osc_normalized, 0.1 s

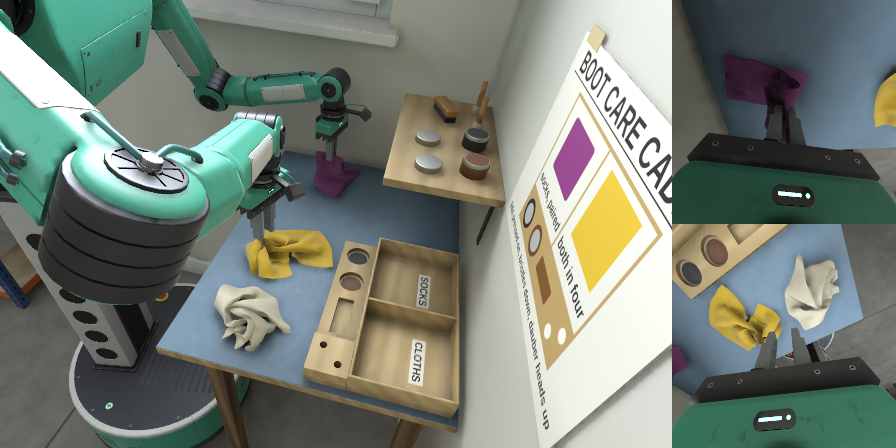R 410 -135 195, 0 -1 -100, -50 -86 1, 22. L 521 286 116, 2 -1 -100, -40 -92 0, 7. Base. Camera 547 -704 731, 1 75 -66, 100 5 7

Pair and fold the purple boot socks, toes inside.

[0.000, 0.000, 0.000, 0.000, 0.000, 0.000, 0.60, -0.033, -0.051, 0.005, 0.005, 0.006, -0.068, 0.89, 0.000, 0.000, 0.000]
